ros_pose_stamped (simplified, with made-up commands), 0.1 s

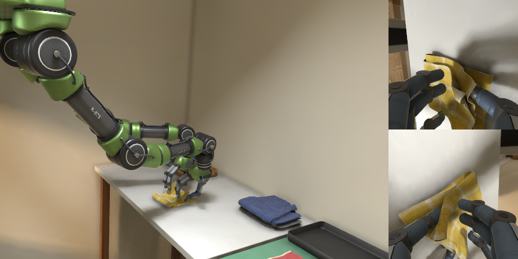R 617 -60 838, -47 32 -83, -82 20 54, 20, tips 0 -22 145, 12 15 146, -12 16 146. L 620 29 838, -54 -9 -84, 84 1 -54, 21, tips 0 19 145, 12 -21 146, -12 -17 146. Base. Camera -96 -1167 1376, 55 81 -20, 83 -55 6
right_pose: {position: {x: 0.6174, y: -0.0596, z: 0.8381}, orientation: {x: 0.567, y: -0.769, z: -0.278, w: 0.098}}
right_gripper: {position: 0.0203}
right_thumb: {thumb_x: 0.0000, thumb_y: -0.0220, thumb_z: 0.1447}
right_index: {index_x: 0.0115, index_y: 0.0152, index_z: 0.1464}
right_middle: {middle_x: -0.0115, middle_y: 0.0156, middle_z: 0.1461}
left_pose: {position: {x: 0.6203, y: 0.0285, z: 0.8379}, orientation: {x: -0.667, y: -0.689, z: 0.228, w: 0.171}}
left_gripper: {position: 0.0213}
left_thumb: {thumb_x: 0.0000, thumb_y: 0.0191, thumb_z: 0.1447}
left_index: {index_x: 0.0115, index_y: -0.0215, index_z: 0.1458}
left_middle: {middle_x: -0.0115, middle_y: -0.0171, middle_z: 0.1463}
base: {forward: 0.0000, left: 0.0000, turn_left: 0.000}

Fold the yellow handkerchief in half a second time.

right_pose: {position: {x: 0.6220, y: -0.0592, z: 0.8404}, orientation: {x: 0.568, y: -0.770, z: -0.275, w: 0.093}}
right_gripper: {position: 0.0511}
right_thumb: {thumb_x: 0.0000, thumb_y: -0.0351, thumb_z: 0.1458}
right_index: {index_x: 0.0115, index_y: 0.0328, index_z: 0.1467}
right_middle: {middle_x: -0.0115, middle_y: 0.0334, middle_z: 0.1468}
left_pose: {position: {x: 0.6248, y: 0.0283, z: 0.8408}, orientation: {x: -0.668, y: -0.690, z: 0.224, w: 0.165}}
left_gripper: {position: 0.0513}
left_thumb: {thumb_x: 0.0000, thumb_y: 0.0350, thumb_z: 0.1455}
left_index: {index_x: 0.0115, index_y: -0.0333, index_z: 0.1467}
left_middle: {middle_x: -0.0115, middle_y: -0.0339, middle_z: 0.1466}
base: {forward: 0.0001, left: 0.0001, turn_left: 0.000}
